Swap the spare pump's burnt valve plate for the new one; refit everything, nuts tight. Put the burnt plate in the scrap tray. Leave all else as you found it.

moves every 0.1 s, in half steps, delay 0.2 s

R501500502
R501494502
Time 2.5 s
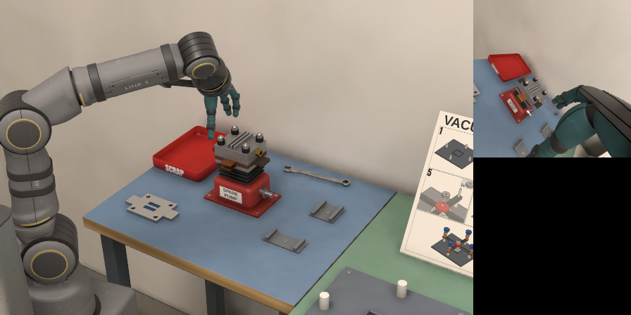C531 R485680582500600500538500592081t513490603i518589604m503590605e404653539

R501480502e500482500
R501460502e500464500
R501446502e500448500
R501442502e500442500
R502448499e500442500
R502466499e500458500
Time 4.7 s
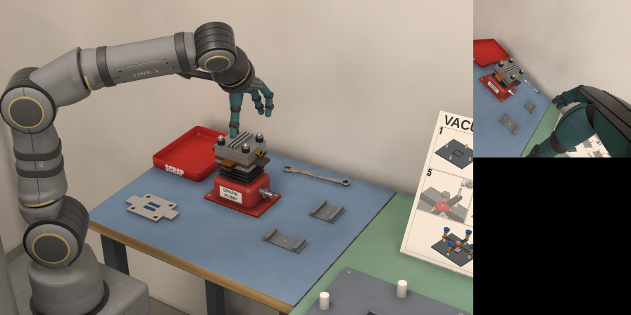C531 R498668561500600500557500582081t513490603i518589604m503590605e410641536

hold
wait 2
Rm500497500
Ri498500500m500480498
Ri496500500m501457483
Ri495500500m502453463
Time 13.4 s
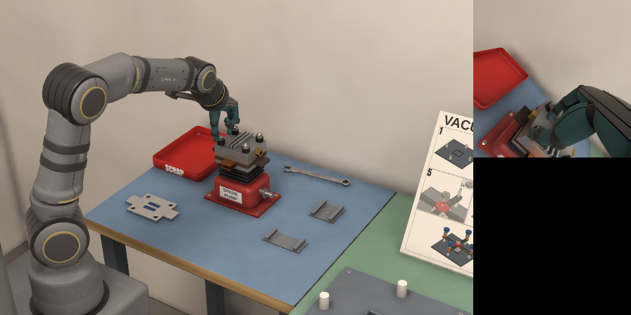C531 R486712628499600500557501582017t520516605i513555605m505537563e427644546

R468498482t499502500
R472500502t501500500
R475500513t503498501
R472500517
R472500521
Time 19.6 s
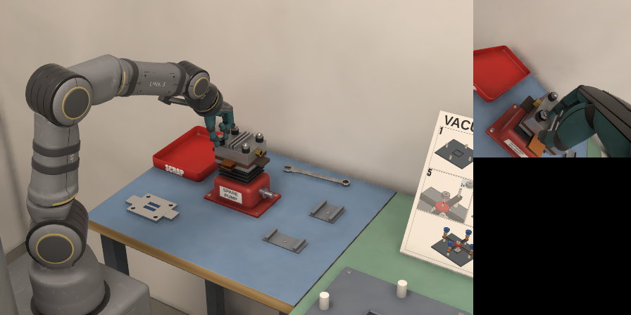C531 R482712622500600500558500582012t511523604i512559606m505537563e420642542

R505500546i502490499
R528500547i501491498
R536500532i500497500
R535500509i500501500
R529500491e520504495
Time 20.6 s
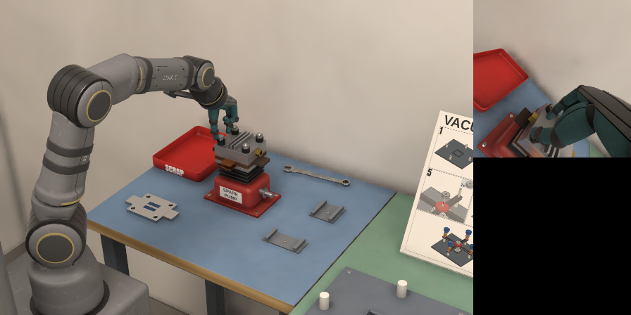C531 R485712629500600500557500582015t522519605i513555605m505537563e429644544

R468500468t497504499
R470500492t501500500
R475500509
R474500516
R471500519
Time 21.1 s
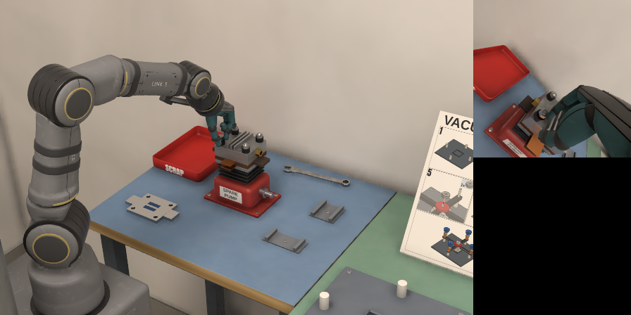C531 R483711622500600500558500582010t510524604i513557605m505537563e421642542

R480500529i501493499
R505500546i501490499
R528500547i501491498
R537500529i500498499
R533500509i500502500
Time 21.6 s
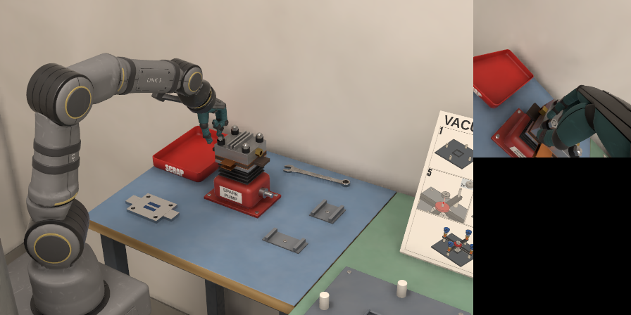C531 R479711626500600500557500582011t512523604i513556605m505537563e422643543

R529500491
R530500484i500502501
R533500481t495504500
R522498470t492507499
R499498454t492510498
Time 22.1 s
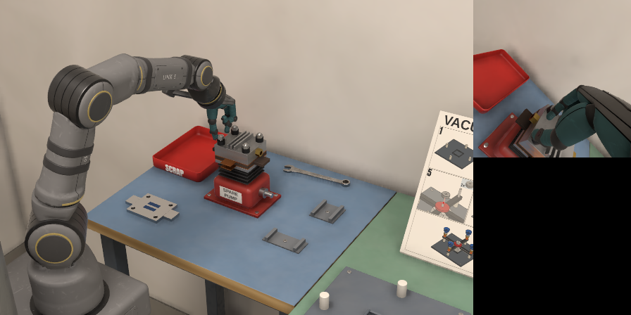C531 R484712629500600500557501582015t518518605i513555605m505537563e429644544

R475500454t495510498
R466500469t500502500
R470500492t502499501
R475500509
R474500516t502498500
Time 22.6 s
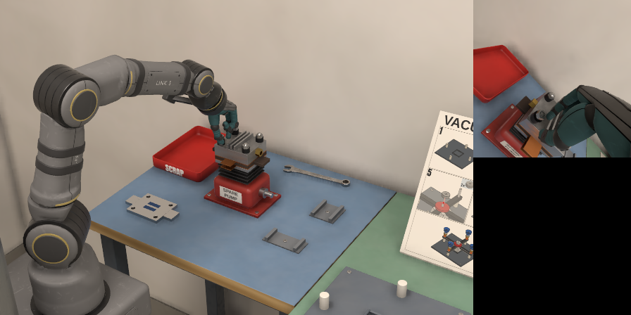C531 R484711622500600500557500582008t510525604i513556605m505537563e422643542

R470500520
R479500531i501494499
R505500546i502491499
R528500547i501492498
R537502529i500498499
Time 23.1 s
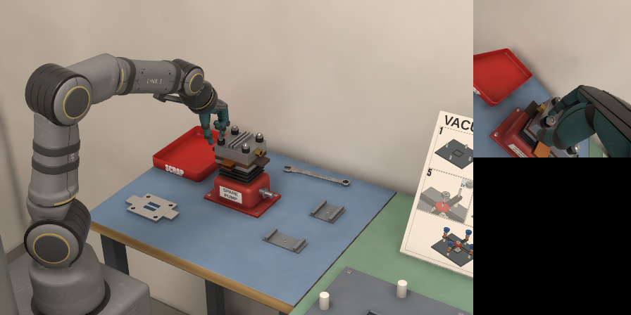C531 R479711625500600500558500582013t513523604i512560606m505537563e420642542

R532502508i500501500
R529500491
R530500484t497502500
R533500481t494504499
R526500475t491506499
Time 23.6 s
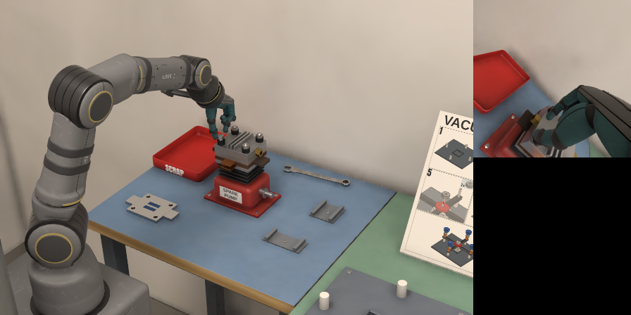C531 R483711630500600500557500582013t517520605i513555605m505537563e429644544

R515498469t491510498
R500500471t494510498
R493498479t500502499
R495500489t502499500
Rt503498501
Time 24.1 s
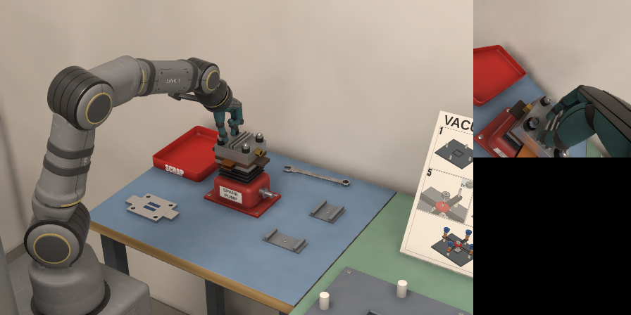C531 R487711625500600500558500582009t510525604i513555605m505537563e428644542

Rt502498501
hold
R499500498
R491498489
R481498482
R474498486
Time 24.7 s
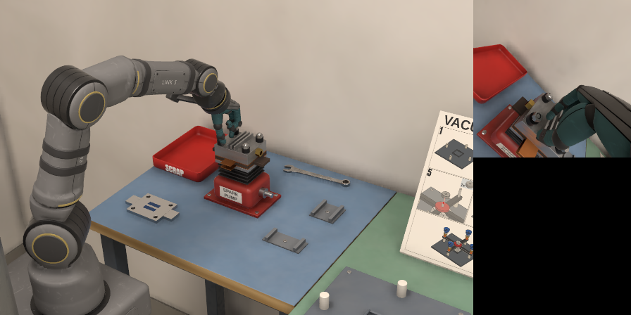C531 R486711624500600500557500582011t512523605i513555605m505537563e426643542

R474500496
R475500509
R476502515
R471500519i500499500
R472500526
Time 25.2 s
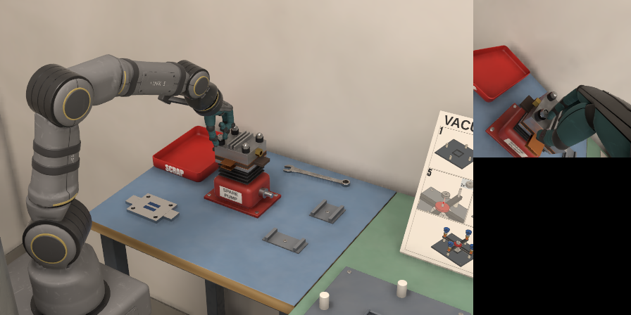C531 R482711622500600500558500582011t512523605i512557605m505537563e421642542

R489500540i501492499e542508501
R518500549i502490499
R535500539
R536500521i500499500
R530500499i499502500
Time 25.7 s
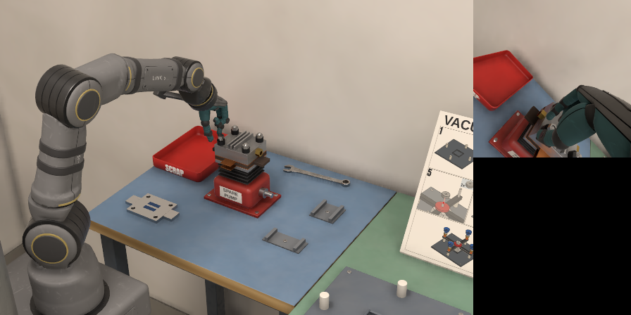C531 R480711628500600500557500582010t512523605i513554605m505537563e424643542

R529498487
R532500483t498504499
R530500480500502500500t495507499i500501500
R519500474500516500500t493510498
R500500471500532500500t496511498
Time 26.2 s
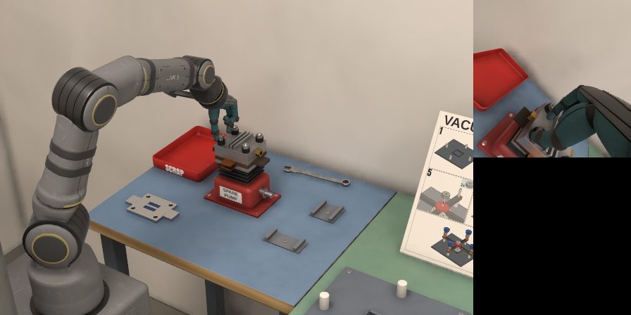C531 R485711628500600500557501582018t517516606i513555605m505537563e431645542

R479498483500546500500t500503499
R470498501499548498500t501499500
R476498511499538498500t502497501
hold
hold
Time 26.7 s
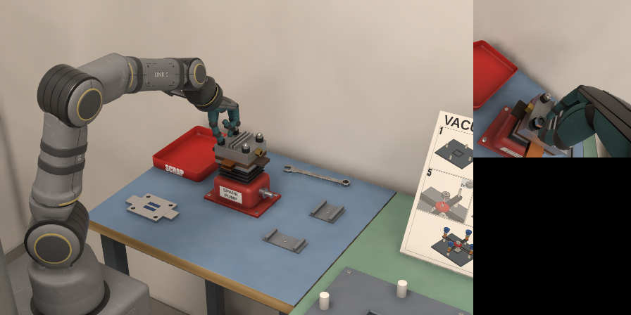C531 R484711625499600500574501567009t512525604i513556605m505537563e425643543

hold
hold
hold
Rt500506500i500495500
hold
Rt500506500
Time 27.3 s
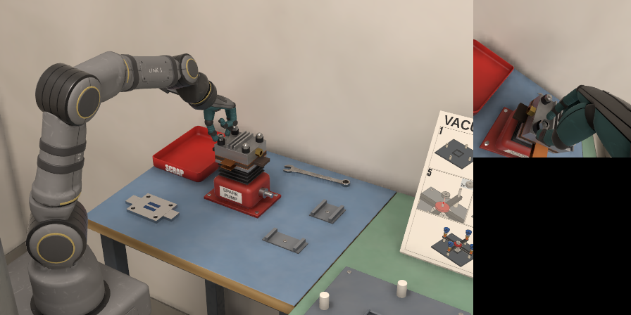C531 R483711626500600500579500562011t513523605i513555605m505537563e424643544

Rt500501500i501495500
Ri501495500
Rt500503499i500499500
Rt500508498i500496498m500500499
R500500500t501512497i501493497m500500497
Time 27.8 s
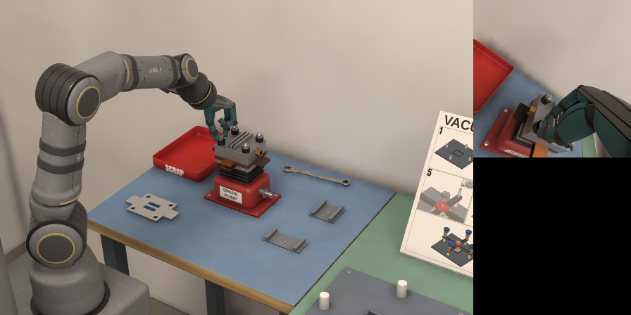C531 R483711626500600500579500562005t513526605i513549606m505537563e424643544

Rt501513496i502490496
Rm500500497
Rt501512496m500500497
hold
Rm500500497
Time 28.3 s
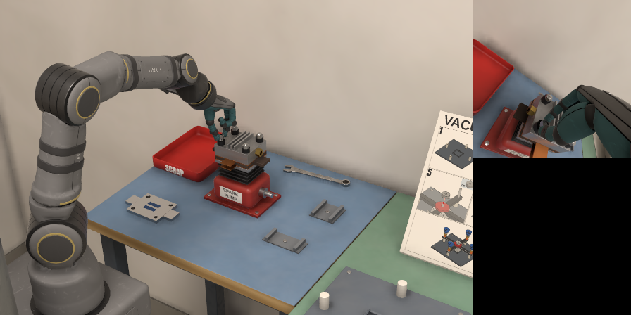C531 R483711626500600500579500562002t513529605i514549605m505537559e424643544

hold
R502498499501492502500
R502498499501476502500t502512496m500500498
R502498499501462502500
R503498501500454500500
R503498501500450500500m500500498
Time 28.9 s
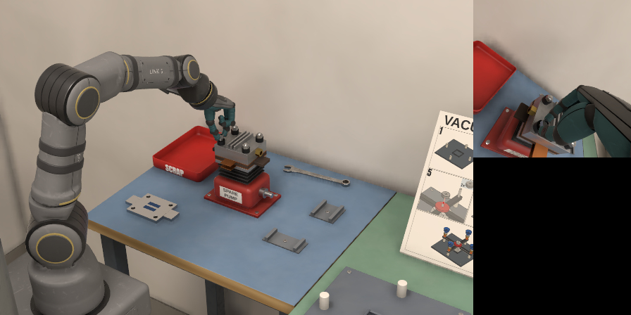C531 R483711626500600500575501567002t513529604i514550605m505537555e424643544

R501496502500450500500
R501496502500448500500e538508478
R501496502502448499500
R503494501502450499500
R502492499502454499500
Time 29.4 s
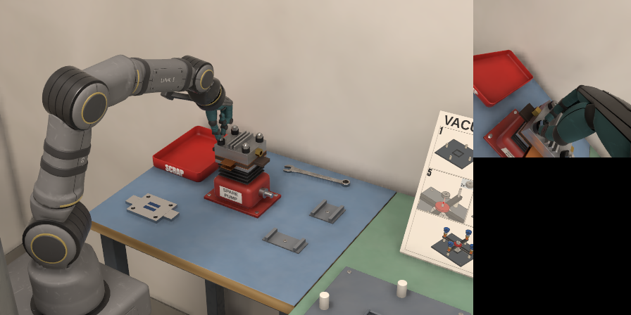C531 R483711626500600499549501587002t513529604i514550605m506537553e427644541

R500488500500462500500
R500486500500472500500
R507480497501482502500
R521474493
R545476482
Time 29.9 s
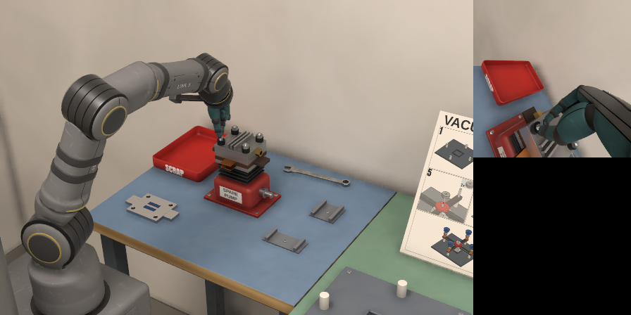C531 R483709626501600500523500597002t513529604i514550605m506537553e435646537

R576480470
R602488458
R620496450
R620514450
R611540454500502500500
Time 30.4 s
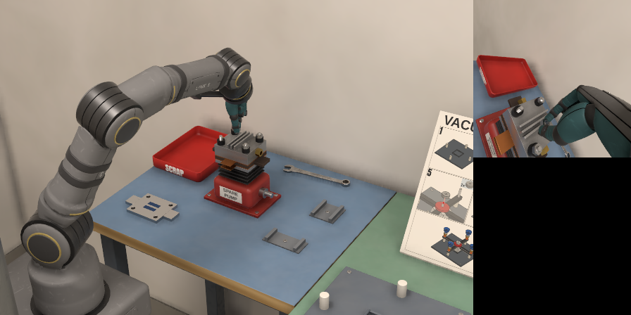C531 R494705621500600500521500598002t513529604i514550605m506537553e441649535

R590570462
R565600473499502498500
R543620483499502498500
R530632489
R524634489
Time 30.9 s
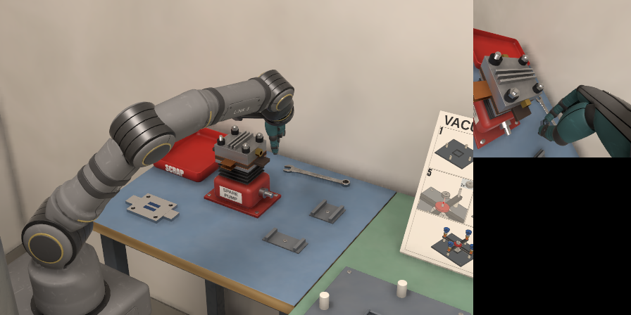C531 R513715613499600500521500598002t513529604i514550605m506537553e454657533

R522632490
R518622492
R515606493500502500500
R509584496
R505562498
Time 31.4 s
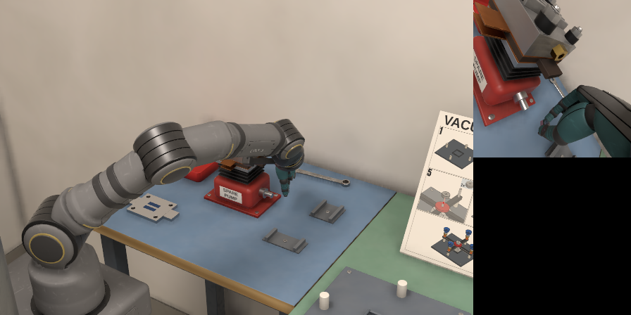C531 R518741611500600500522500598002t513529604i514550605m506537553e462667533

R502540499
hold
hold
hold
hold
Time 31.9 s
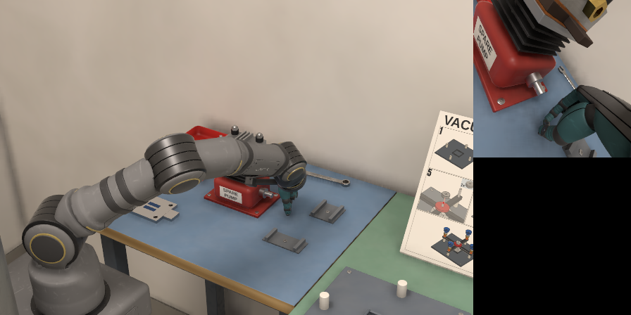C531 R519751611499600500523500597002t513529604i514550605m506537553e466672533

Rt502508498i501492497
Rt500503499i500497499
Rt500499500i500501500
Rt499499500i500501500
Rt500498500i500502500
Rt500498500i500502500
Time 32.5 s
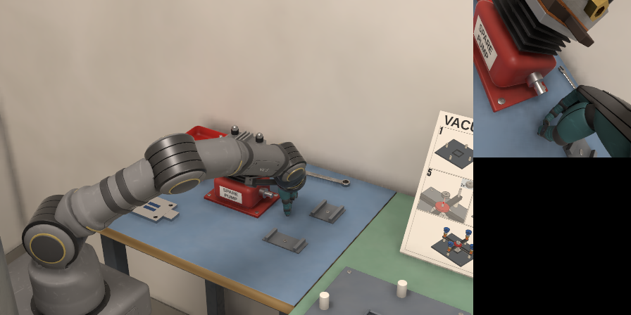C531 R519751611500600500523500597003t513528605i513551605m506537553e466672533

Rt500496500i500504500
Ri500502500m500500502
Ri500502500m500500505
Rm500499506
hold
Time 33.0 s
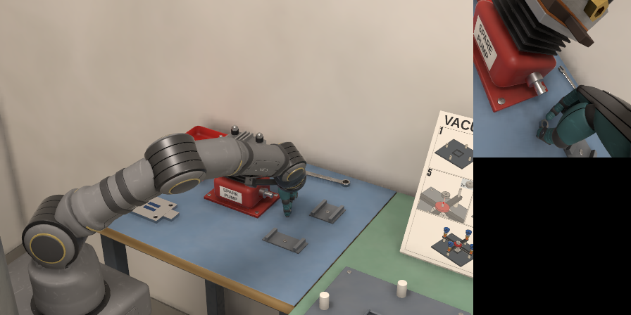C531 R519751611500600500523500597009t513524605i513555605m505537554e466672533

Rm500501503
R500496500i499500500m500500502e502504495
R500484500m500500502
R501468502m500500502
R496444506500504500500
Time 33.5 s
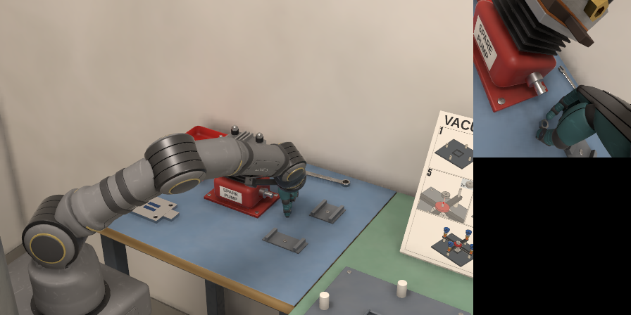C531 R519751611500600500523500597010t513524605i513556605m506537560e466672533

R491424513500510500500
R482400523500520500500
R476386530500526500500
R470374535500530500500
R469372538500532500500
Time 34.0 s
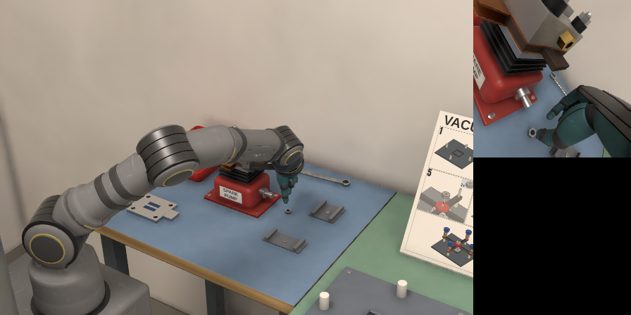C531 R518741612500600500527500596010t513523605i513556605m506537562e463667534

R468372541500534500500
R468380541500534500500
R467406543500532500500
R466442542500526500500
R475484531500518500500
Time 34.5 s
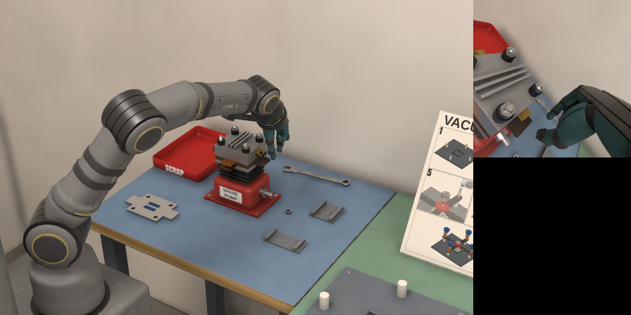C531 R512716620500600500547500588010t513523605i513556605m506537562e449654540

R486512517
R496520506
hold
hold
hold
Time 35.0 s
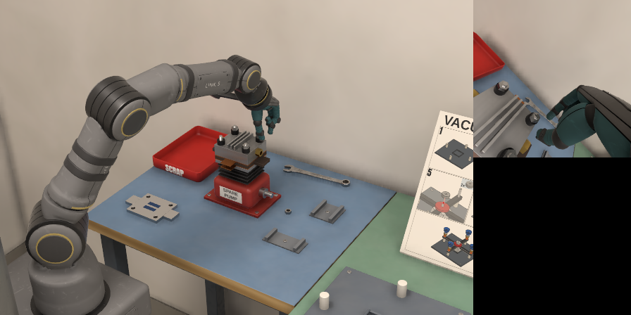C531 R507711625500600500558500582010t513523605i513556605m506537562e443651545

hold
R490500492
R479500483
R474500486
R472500497
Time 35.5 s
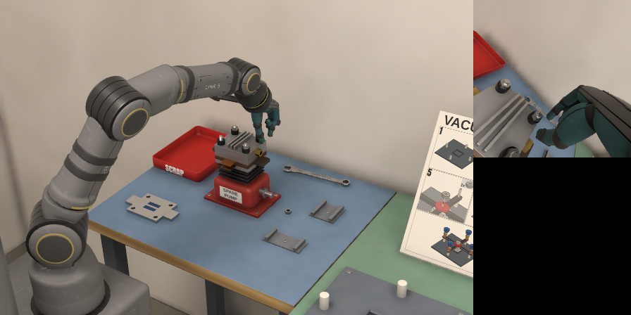C531 R507712625500600500558500582010t513523605i513556605m506537562e443651545

R475500509
R476500515
R471500519
R470500527
R488500543i502493499
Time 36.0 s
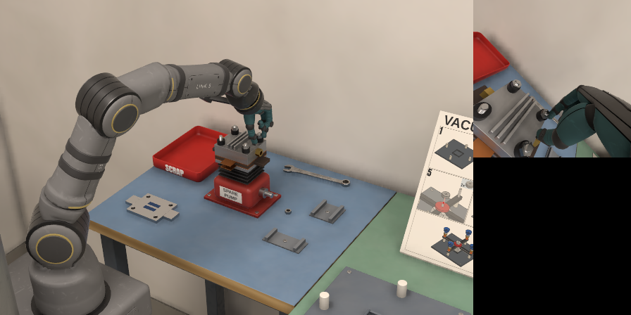C531 R503712624500600500558500581012t513523605i512559606m506537562e439648544

R516500550i502490499
R533500540i501495499
R535502519i500499500
R530500498i500502500
R528500485i499502500
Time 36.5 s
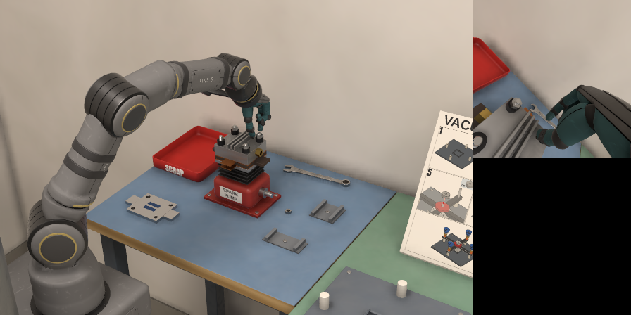C531 R503712632500600500558500582010t513523605i513553605m506537562e442651548

R529500482t496501499
R529500476t492502499
R510500458
R492500442t487505499
R476500456t488509498
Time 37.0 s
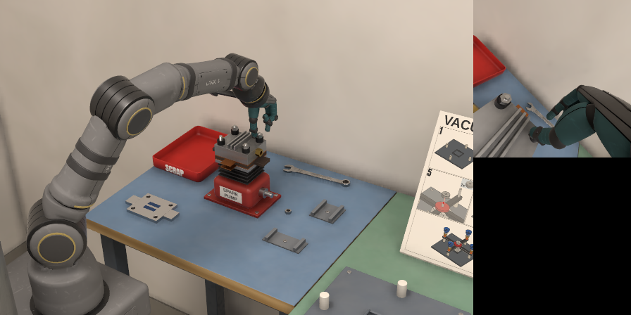C531 R506712630499600500558500582016t522518605i513555605m506537562e445652548

R467500480t498503499
R470500502t502500500
R475500513e493496499
R473500519
R473500523t501499501i501495500
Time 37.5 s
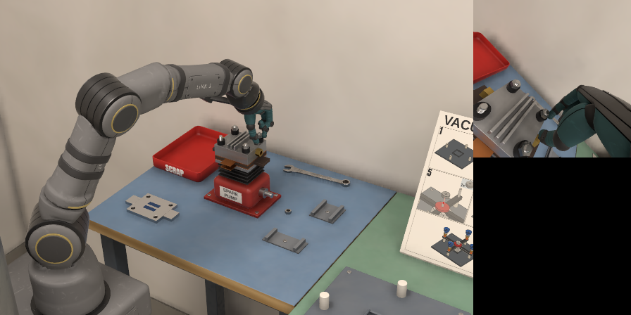C531 R503712624500600500558500582011t511524604i512559606m506537562e440649543

R491500539i502491499
R518500549i502490499
R533500540
R535502519i499500500
R530500498i499502500
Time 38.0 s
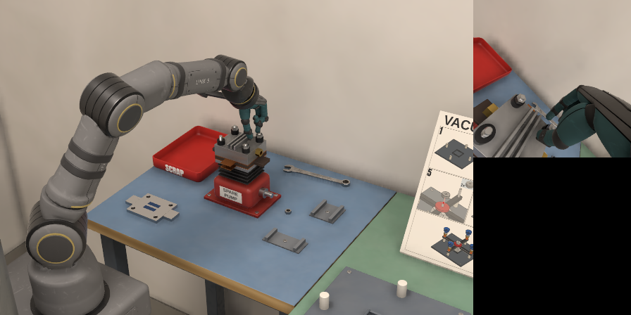C531 R502712630500600500557500582010t512523605i513554605m506537562e441650546

R528500485t499502499
R529500482t497504499i500502500
R528500479t494506498
R508500464t493510498
R487500451t493512498
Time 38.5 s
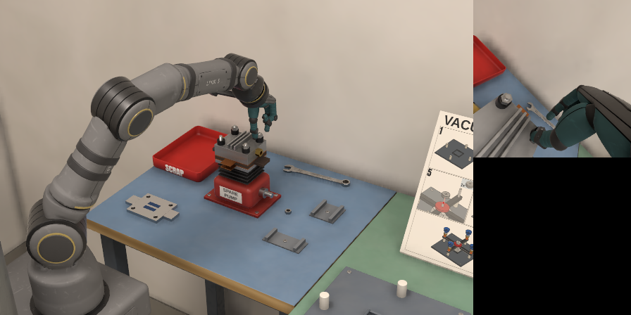C531 R506712630500600500558500582018t518516605i513555605m506537562e445652547

R469500459t498506499
R467498480t501500500
R472500502t502497501
R473500514
R471500519
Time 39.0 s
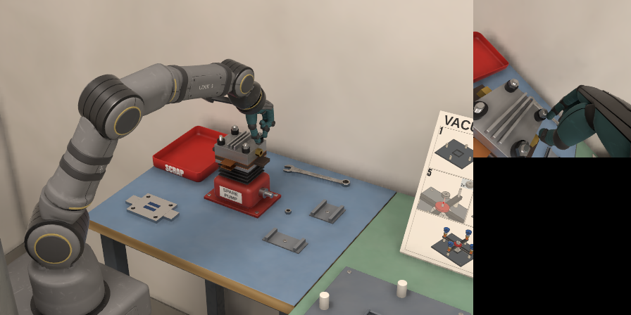C531 R504712623500600500558500582009t511525604i512557605m506537562e441649543

R469500525i501495499
R492500536i502491499
R520500548i502490499
R533500540
R535502519i499500500
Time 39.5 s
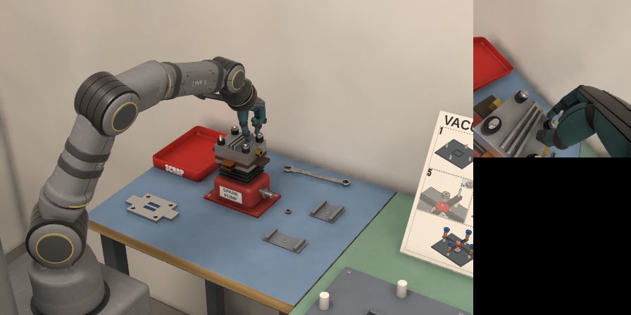C531 R500712628500600500558500582011t512523605i513556605m506537562e439648544

R530500498i499502500
R528500485
R531498482
R529500476t493503499i500501500
R511500460
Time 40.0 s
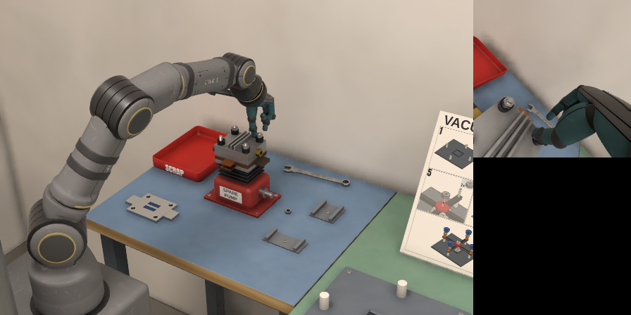C531 R505712631500600500557500582013t520521605i513555605m506537562e445652548

R490500448t490508498
R471500460t494508498
R467498480t499502500
R470500502t502499500
R474500512t502498501
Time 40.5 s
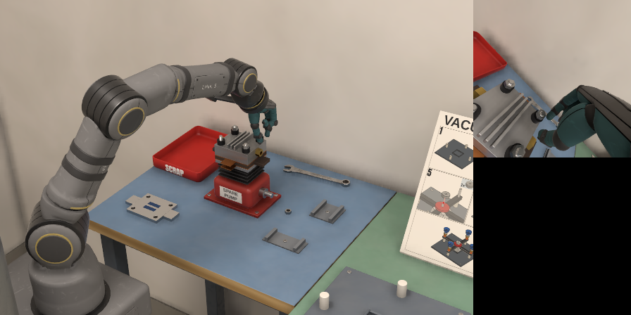C531 R505712624500600500558500582009t510525604i513555605m506537562e442650544

R471500518
R472500521i501494499
R493500538t501500500i502491499
R518500549i502489499
R533500540i501494499
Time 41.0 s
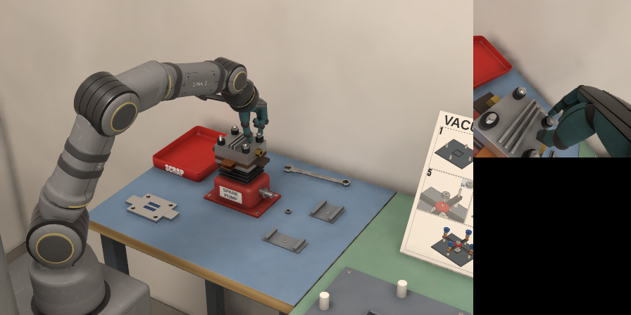C531 R500712626500600500558500582013t512523605i512561606m506537562e439648544

R535502519i499500500
R530500498i499502500
R528500485i499503501
R529498482t496501500
R530500478t492501499i500501500
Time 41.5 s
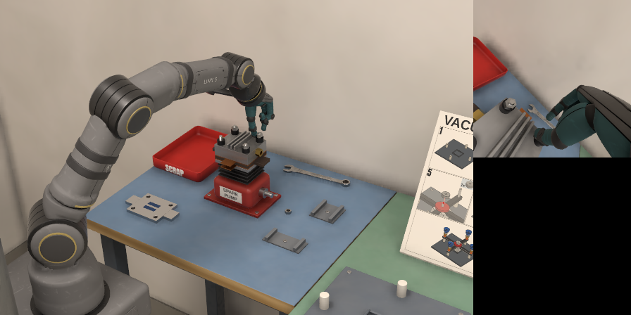C531 R505712632500600500557500582011t518522605i513554605m506537562e444652548

R521500469e506500480
R511500462t487506499
R502500471t490510498
Rt499503500
Rt502500500
